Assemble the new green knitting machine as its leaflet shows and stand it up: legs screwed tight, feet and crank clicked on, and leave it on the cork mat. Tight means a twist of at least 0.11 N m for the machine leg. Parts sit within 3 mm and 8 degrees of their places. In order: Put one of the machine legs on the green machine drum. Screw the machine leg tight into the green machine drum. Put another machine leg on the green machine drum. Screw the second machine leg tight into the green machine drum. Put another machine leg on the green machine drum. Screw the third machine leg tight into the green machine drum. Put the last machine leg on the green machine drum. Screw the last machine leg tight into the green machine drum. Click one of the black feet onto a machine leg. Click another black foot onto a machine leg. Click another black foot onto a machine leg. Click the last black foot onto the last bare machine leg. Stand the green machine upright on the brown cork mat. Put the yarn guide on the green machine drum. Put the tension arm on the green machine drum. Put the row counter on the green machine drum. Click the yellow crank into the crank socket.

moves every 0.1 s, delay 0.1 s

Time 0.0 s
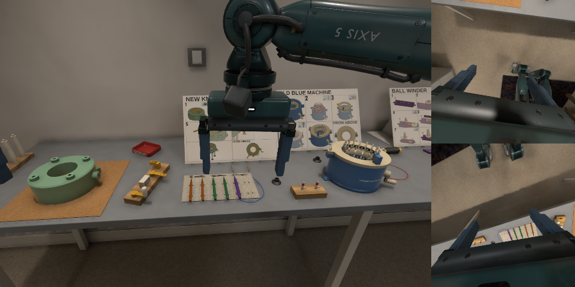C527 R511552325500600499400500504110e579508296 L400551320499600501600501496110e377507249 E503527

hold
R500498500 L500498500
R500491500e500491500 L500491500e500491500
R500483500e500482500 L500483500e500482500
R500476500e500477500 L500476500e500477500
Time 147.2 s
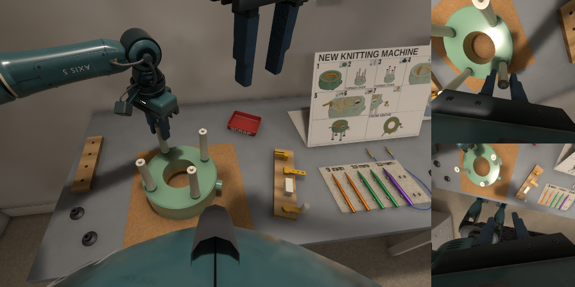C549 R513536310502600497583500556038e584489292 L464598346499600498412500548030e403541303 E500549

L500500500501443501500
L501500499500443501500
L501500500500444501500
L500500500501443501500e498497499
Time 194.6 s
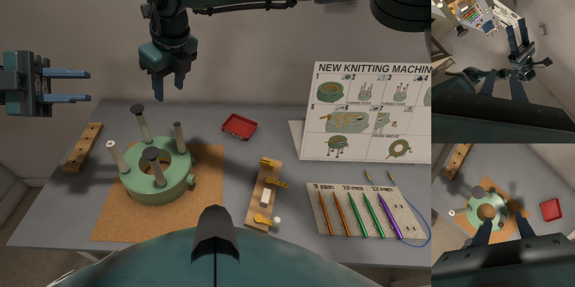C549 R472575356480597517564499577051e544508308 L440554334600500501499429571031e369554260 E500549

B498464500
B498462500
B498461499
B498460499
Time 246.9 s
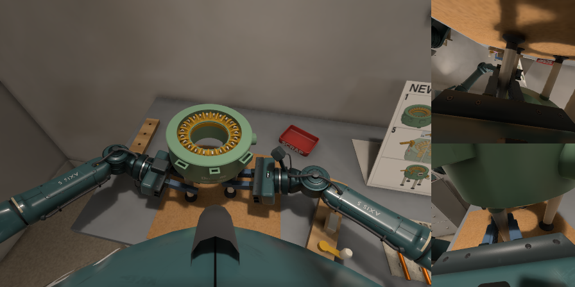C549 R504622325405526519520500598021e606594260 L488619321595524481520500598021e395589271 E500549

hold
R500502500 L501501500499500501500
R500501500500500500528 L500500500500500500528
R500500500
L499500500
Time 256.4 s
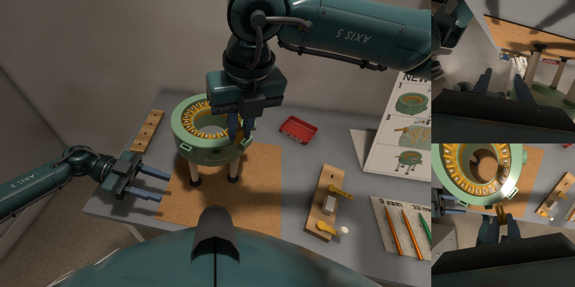C549 R508574321500600503598499518017e584533311 L468615316595524480520499598049e384581263 E500549

R481516504500504501500
R494515502500501501500
hold
hold
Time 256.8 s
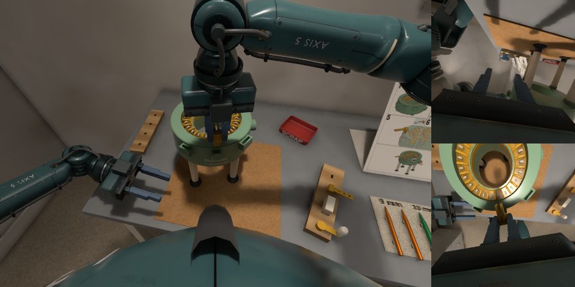C549 R500579322500600504599500512017e574534313 L468615316595524481520499598049e383581263 E500549

hold
R500503499
R499505499
R499507499
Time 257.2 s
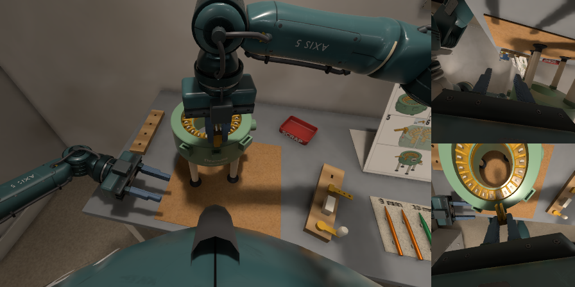C549 R500579322500600504599500513017e574535313 L468615316595524481520499598049e384581263 E500549

R499507500501500500500
R499506500
R499506500
R500506500
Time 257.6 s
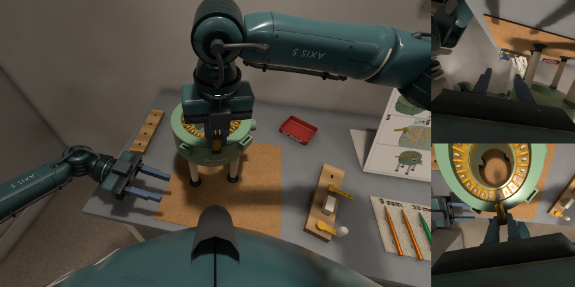C549 R500582322500600505599500513017e574536313 L468615316595524480520499598049e384581263 E500549

R500506500
R500504500
hold
hold
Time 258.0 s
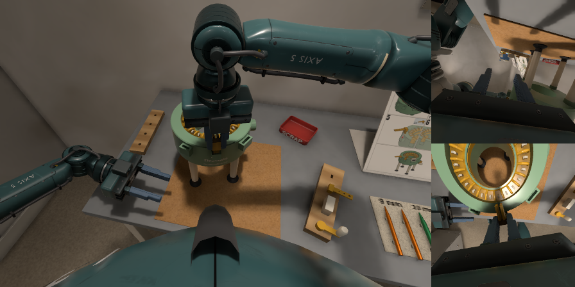C549 R500584322500600505599500513017e574537313 L468615316595524480520499598049e383581263 E500549

hold
R500500500
hold
R500501500
R500504500
R500506500
R500506500
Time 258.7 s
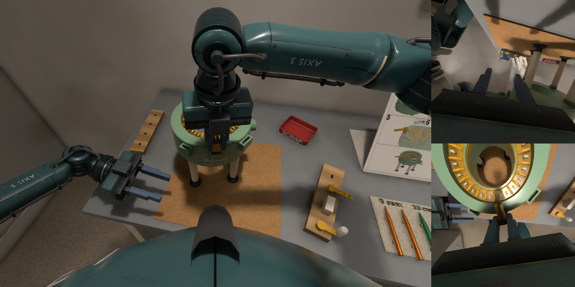C549 R500585322500600505599500513017e574538313 L468615316595524480520499598049e384581263 E500549

R500505500
R500505500
R500506500
R500506499
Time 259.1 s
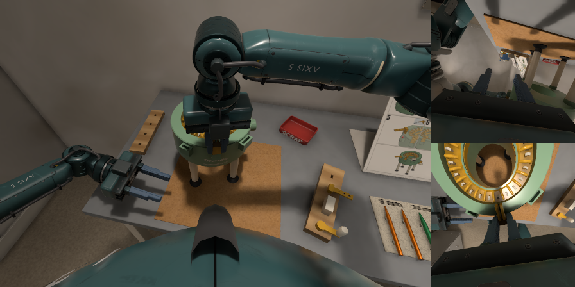C549 R500587322500600505599500513017e575539313 L468615316595524480520499598049e384581263 E500549

R500500500
hold
hold
hold
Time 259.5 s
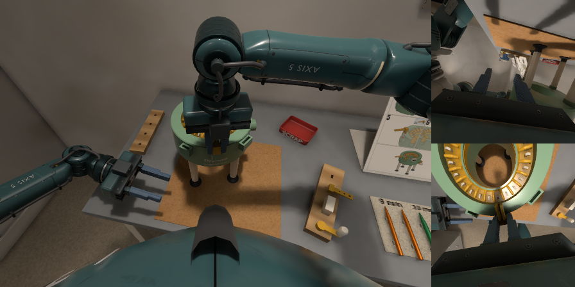C549 R500587322500600505599500513017e575539313 L468615316595524480520499598049e384581263 E500549

hold
hold
hold
R500500500500500500516
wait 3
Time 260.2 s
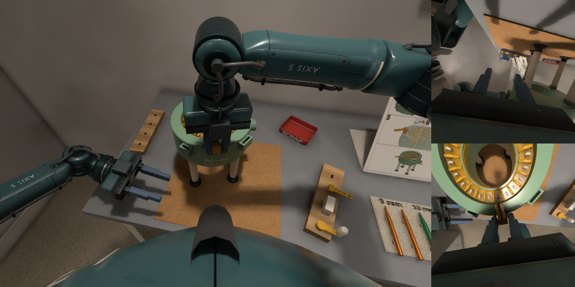C549 R500587322500600505599500513028e575539313 L468615316595524480520499598049e384581263 E500549

R500497500
R502483500
R506468500500499500500
R519463500500494499500
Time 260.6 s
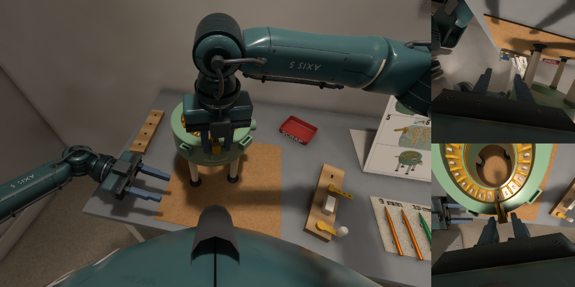C549 R500585322500600505599500513033e575538313 L468615316595524480520499598049e384581263 E500549

R532467500499488499504e529479490
R540478500499486499500
R542491501499485499506
R545508501499485499500
